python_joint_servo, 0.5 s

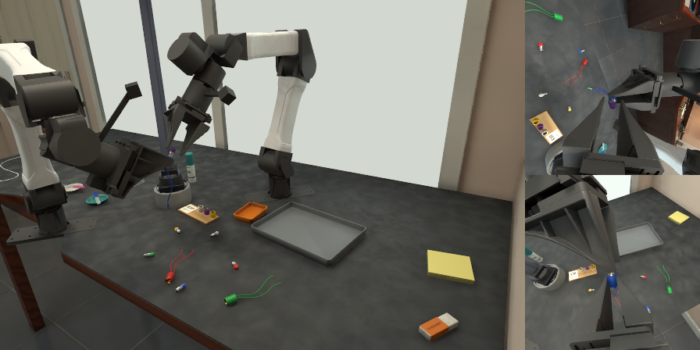R joints 29 9 95 65 37 97, 282 9 222, -29 75 -60, 90 42 8, 13. L joints 58 -22 112 48 90 -112, 277 33 243, 36 -57 -74, 4 -78 62, 27. Camera 947 42 444, -90 21 -38, 25 97 -5
right.servo_j([0.509, 0.160, 1.666, 1.137, 0.653, 1.689])
right.gripper.move(0.013)
left.servo_j([1.011, -0.389, 1.948, 0.841, 1.576, -1.961])
left.gripper.move(0.027)

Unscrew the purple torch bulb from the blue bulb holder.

right.gripper.move(0.003)
left.servo_j([1.011, -0.385, 1.944, 0.842, 1.573, -1.975])
left.gripper.move(0.008)
